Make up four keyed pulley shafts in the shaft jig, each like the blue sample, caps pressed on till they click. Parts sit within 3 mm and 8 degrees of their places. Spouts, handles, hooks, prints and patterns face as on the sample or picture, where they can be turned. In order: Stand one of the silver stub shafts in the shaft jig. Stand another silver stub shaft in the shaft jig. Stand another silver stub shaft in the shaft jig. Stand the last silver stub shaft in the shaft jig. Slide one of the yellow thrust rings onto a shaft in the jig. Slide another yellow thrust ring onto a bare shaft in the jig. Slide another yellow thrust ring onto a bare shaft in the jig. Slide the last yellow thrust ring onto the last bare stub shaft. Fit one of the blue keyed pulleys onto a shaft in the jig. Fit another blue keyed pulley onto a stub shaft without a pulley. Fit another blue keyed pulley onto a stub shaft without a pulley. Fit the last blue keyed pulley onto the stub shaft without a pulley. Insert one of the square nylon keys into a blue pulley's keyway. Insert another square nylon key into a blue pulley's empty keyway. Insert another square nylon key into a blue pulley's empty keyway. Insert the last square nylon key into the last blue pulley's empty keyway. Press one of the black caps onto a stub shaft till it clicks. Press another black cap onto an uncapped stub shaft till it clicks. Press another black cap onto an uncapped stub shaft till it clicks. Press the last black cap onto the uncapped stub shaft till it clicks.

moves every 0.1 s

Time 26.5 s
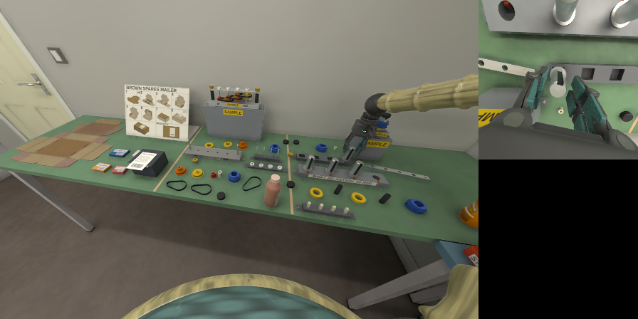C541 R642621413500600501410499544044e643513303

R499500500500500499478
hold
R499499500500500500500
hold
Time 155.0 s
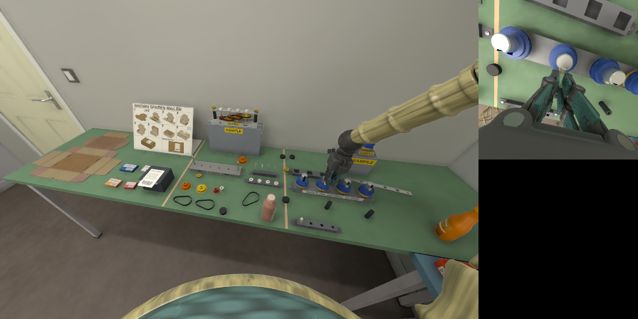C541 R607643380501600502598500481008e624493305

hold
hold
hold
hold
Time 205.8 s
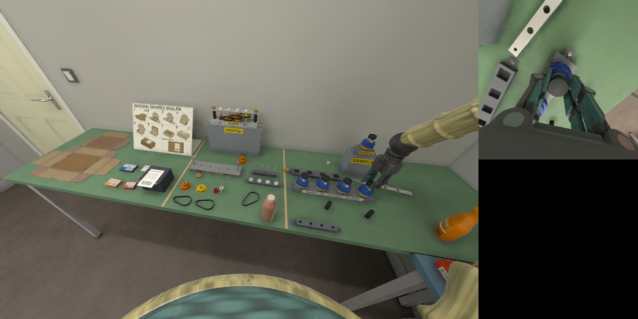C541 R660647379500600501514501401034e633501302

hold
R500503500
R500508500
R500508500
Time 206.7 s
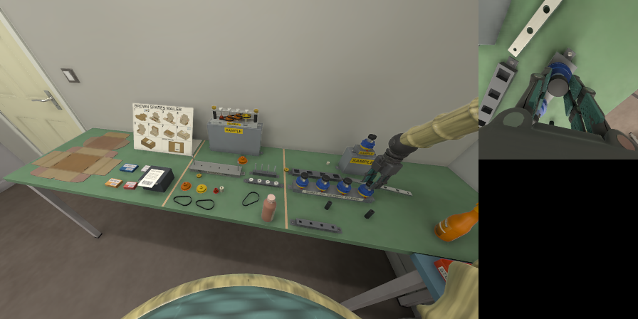C541 R661647380500600501514501401034e634501302

hold
R499500500
hold
R499496500
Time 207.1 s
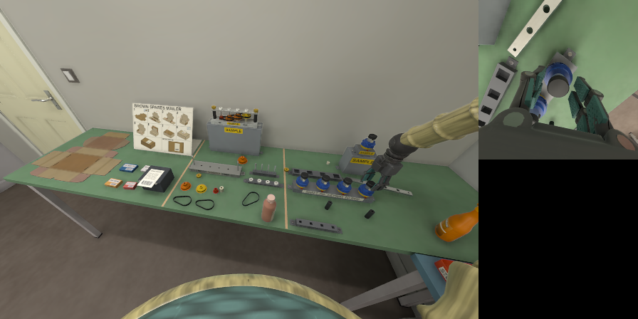C541 R660647379500600501514501401053e634501302

R499487500
R499475500
R497467499
R493464500500500500517
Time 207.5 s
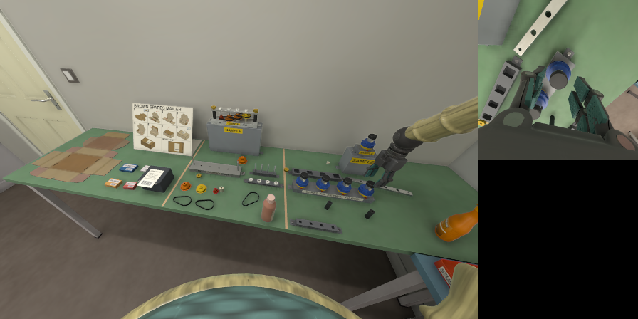C541 R660638379500600501514501401053e632496298

R479467503
R465472506
R458474507499500500500
R458475506
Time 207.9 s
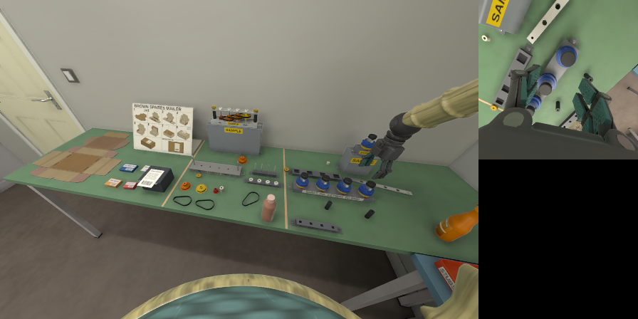C541 R648626381500600501513501401070e623486295

R468481505
R480489502
R491495502
hold
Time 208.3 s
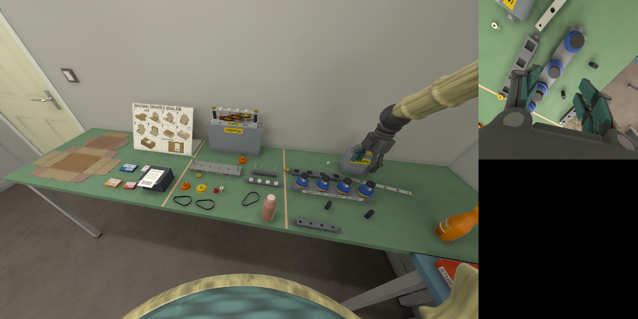C541 R638620383500600501513501401070e617482295

hold
R499500499
hold
hold
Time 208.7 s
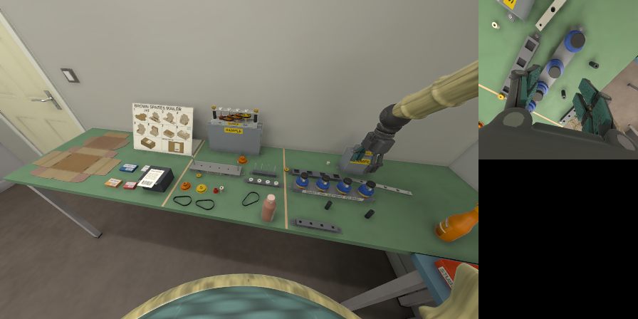C541 R638620383500600501513501401070e617482295

hold
R500500499
hold
hold
hold
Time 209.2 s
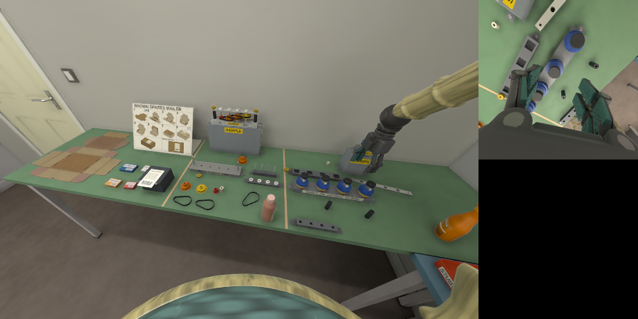C541 R638620383500600501513501401070e618482295

hold
hold
hold
hold
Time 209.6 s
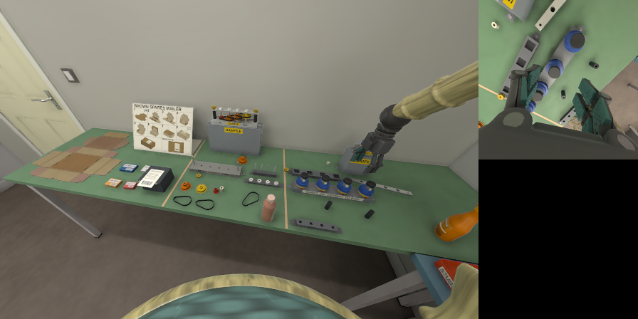C541 R638620383500600501513501401070e618482295

done
